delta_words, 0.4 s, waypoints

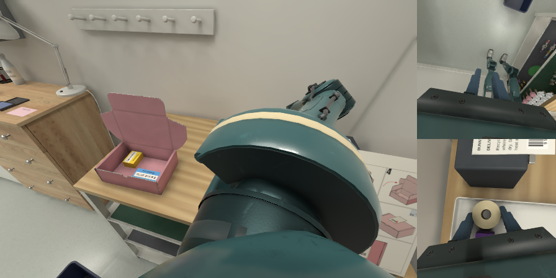R 467 515 604, 51 86 -2, -2 -1 -100, 58. L -484 381 -168, 23 97 -8, 34 -1 94, 26. Base. Head -66 39. Camera 1403, 0 63 78, 100 0 0

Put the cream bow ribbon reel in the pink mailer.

R up 3 close 7 B500500500
